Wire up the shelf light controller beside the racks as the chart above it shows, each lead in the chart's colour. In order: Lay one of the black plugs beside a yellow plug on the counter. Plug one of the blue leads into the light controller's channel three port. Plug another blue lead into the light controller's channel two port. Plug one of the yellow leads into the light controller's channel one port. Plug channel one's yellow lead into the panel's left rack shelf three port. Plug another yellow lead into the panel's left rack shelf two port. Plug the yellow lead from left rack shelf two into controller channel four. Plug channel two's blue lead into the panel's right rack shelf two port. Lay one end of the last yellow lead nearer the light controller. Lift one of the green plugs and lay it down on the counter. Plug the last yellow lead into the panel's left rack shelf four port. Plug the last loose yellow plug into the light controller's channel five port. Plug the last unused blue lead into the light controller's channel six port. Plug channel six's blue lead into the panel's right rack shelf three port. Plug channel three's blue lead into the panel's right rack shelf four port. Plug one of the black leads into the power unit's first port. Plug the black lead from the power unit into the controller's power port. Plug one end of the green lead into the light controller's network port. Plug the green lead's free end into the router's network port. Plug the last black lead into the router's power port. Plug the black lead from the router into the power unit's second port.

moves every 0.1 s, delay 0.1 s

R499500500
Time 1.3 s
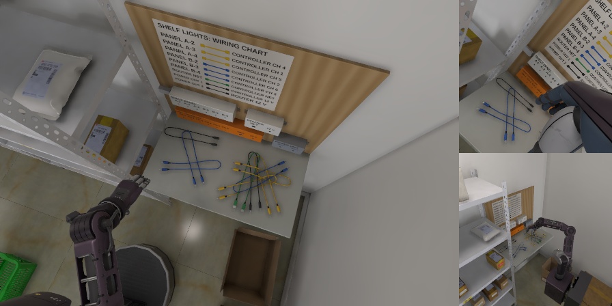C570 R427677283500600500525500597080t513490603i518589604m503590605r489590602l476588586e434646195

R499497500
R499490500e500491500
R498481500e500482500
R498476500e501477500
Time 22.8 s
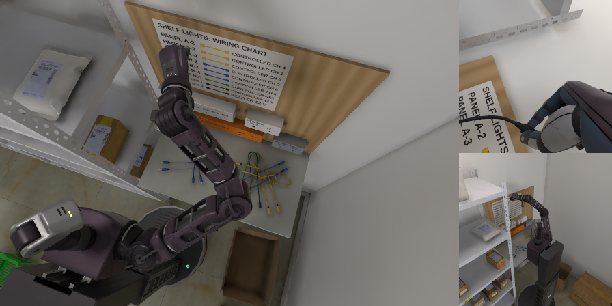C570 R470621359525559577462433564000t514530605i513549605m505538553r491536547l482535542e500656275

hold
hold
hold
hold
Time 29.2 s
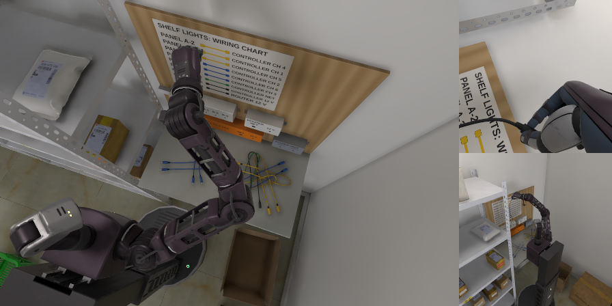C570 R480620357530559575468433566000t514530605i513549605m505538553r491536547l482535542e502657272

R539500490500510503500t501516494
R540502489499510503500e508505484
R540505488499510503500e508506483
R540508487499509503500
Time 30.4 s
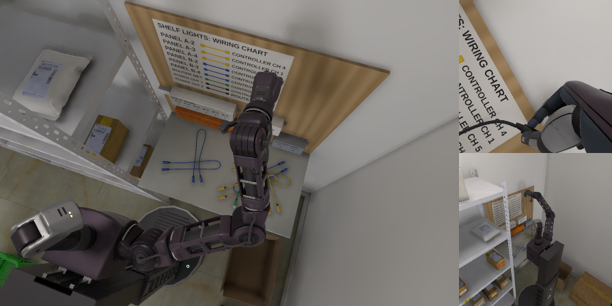C570 R525631344545569557503435576000t513531605i513549605m505538553r491536547l482535542e510666259

R469545514493488498500
R458542519494486498500
R454541521494484498500
R454540522494484499500
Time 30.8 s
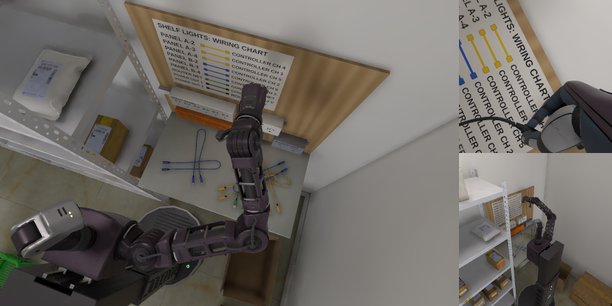C570 R516649349538573557490442581000t513531605i513549605m505538553r491536547l482535542e512673256

R454540522494485500500
R456541523494486502500
R458541523493487503500e497507518
R458543524492488504500e496507520
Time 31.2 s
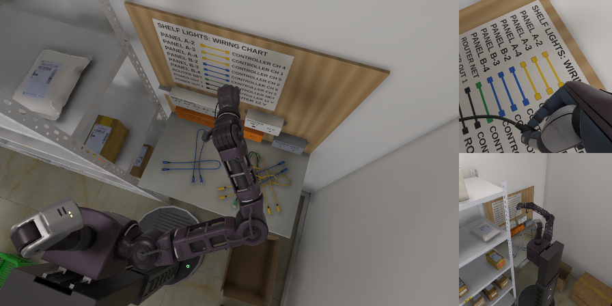C570 R499665358527577557474448582000t513531605i513549605m505538553r491536547l482535542e512678261

R459543524491489505500e495509522
R459544522491489505500e494510523
R460544519492489505500
R458545516495488506500
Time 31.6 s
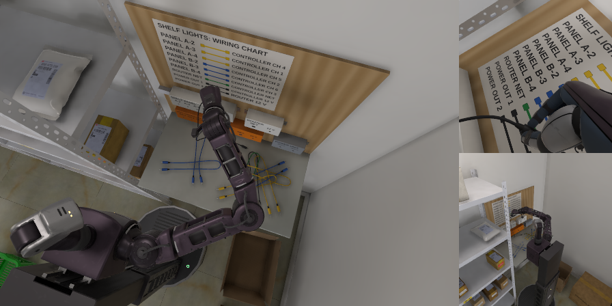C570 R482683368513585551464456582000t513531605i513549605m505538553r491536547l482535542e510681270

R458545513497487509500
R457546510498487511500
R458545507498488512500
R457546502497488511500
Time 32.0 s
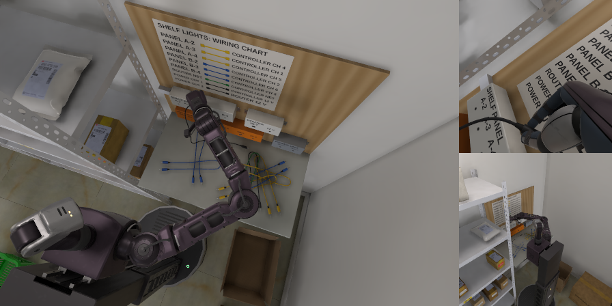C570 R466701374495588547455456578000t513531605i513549605m505538553r491536547l482535542e508689278

R460545494496488510500
R476537477496491509500e504519489
R498530462497495508500e514513468
R524524458498502507500
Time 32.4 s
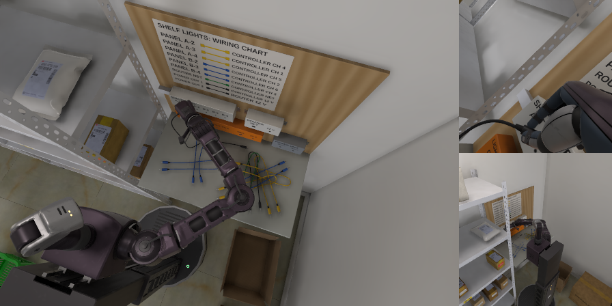C570 R450719372475588540450453573000t513531604i513548605m505538553r491536547l482535542e506699280

R542522464497508507500
R550526473494512507500
R549531480491514507500
R547538484489515507500
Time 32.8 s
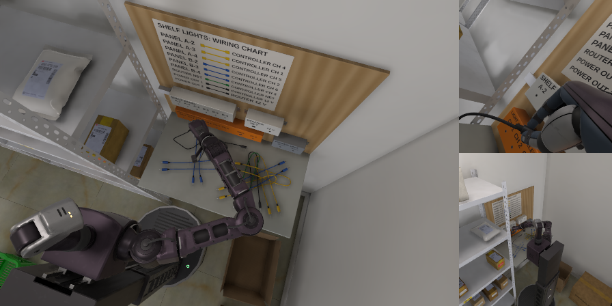C570 R464729357470587539461451578000t513531604i513548605m505538553r491536547l482535542e512702262

R545541486489515507500
R543544490488516506500
R540546493486517505500
R535547494484518504500e500501500
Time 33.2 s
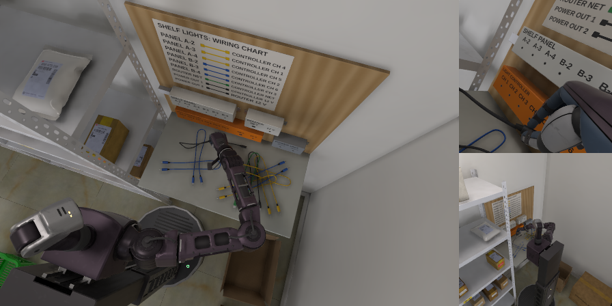C570 R482745351468589532484461591000t513531604i513548605m505538553r491536547l482535542e513705252

R531549492482519502500e499502505
R529547492481519500500e498505509
R527546493481517498500e496509513
R523535496485512497500e496508514
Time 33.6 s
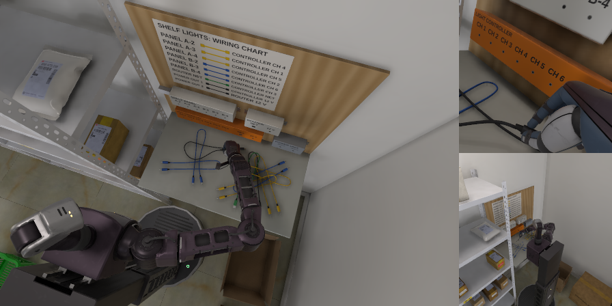C570 R496765347470594518509484598000t513531604i513548605m505538553r491536547l482535542e513706254

R516522498489507496500e497504511
R507510499t503516494
Rt501509496i502491496
Rt499504499i500497499m500500501r500500501l500499501
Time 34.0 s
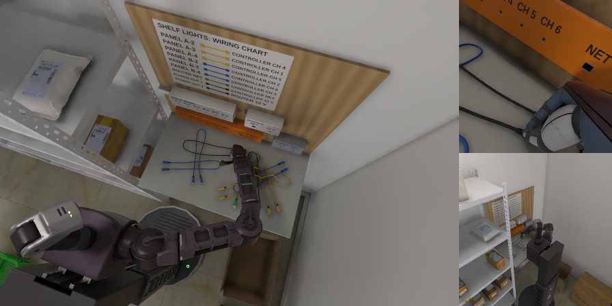C570 R503775346475596507520499598000t514535603i514543604m505538553r491536547l482535542e512708258

R500502500499500500500t499503499m500499502r500500502l501499502
Rt499500500i500501500m500499509r500498508l501498507
Rt499504499i500497499m500499507r500498506l501498505
Rm500500503r500499503l500499503
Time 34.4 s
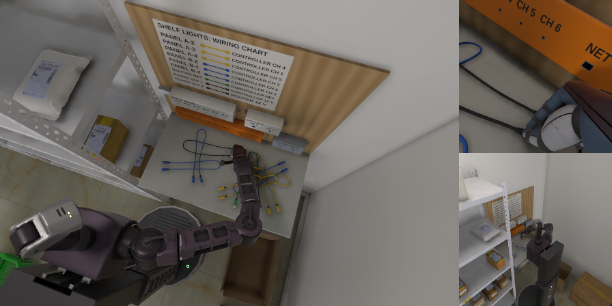C570 R503775346475597506521500598000t514535603i514544604m505537556r491535549l482534545e512708258

R499499500r500501499l500500499
Rm500500498
Rm500500498r500500498
Rt500504498i501495498r500500499
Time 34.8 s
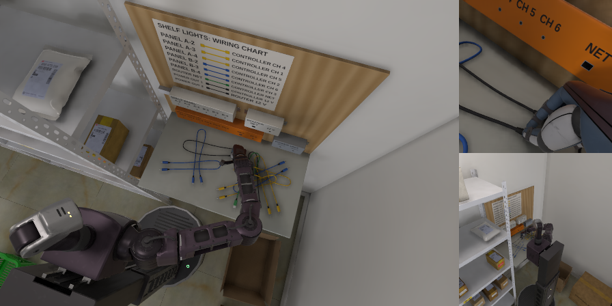C570 R503775346475597506521500598000t514535604i514545604m505537559r491535552l482533547e512708258

hold
Rl500501499
hold
hold
